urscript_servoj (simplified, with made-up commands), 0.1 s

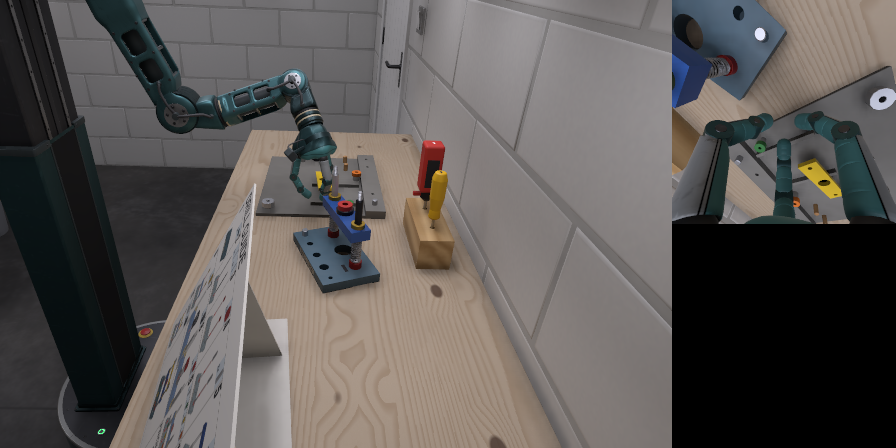R joints -3 16 93 -39 -85 -118, 516 -55 76, 9 -6 -99, -46 89 -10, 30, tips 0 -24 152, 20 12 152, -20 12 152. Torso joints 791. Base. Camera 499 -1008 547, 6 86 -51, 100 -4 4
servoj([-0.0545, 0.2716, 1.6312, -0.6886, -1.4892, -2.0653])
rq_move(203)
set_thumb([0.000, -0.024, 0.152])
set_index([0.020, 0.012, 0.152])
set_middle([-0.020, 0.012, 0.152])
set_torso([0.791])
set_base([0.000, 0.000, 0.0000])

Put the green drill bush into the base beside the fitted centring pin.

servoj([-0.0501, 0.3740, 1.4671, -0.5664, -1.3389, -2.2074])
rq_move(202)
set_thumb([0.000, -0.023, 0.152])
set_middle([-0.020, 0.011, 0.152])
